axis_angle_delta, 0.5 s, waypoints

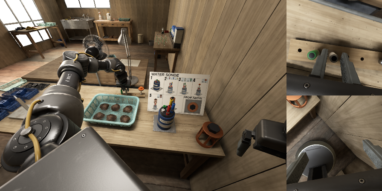R 369 -125 359, 19 -23 -95, 6 -97 25, 110. L 571 635 75, 31 23 -92, 60 -80 0, 26. Head 40 41. Camera 115 55 633, 58 49 -65, 64 -76 0

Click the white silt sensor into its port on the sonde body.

right position: 0.0 0.0 0.0
left position: 0.0 0.0 -0.9; rotation: 0.00 0.78 0.62 0.1; gripper: 2.3
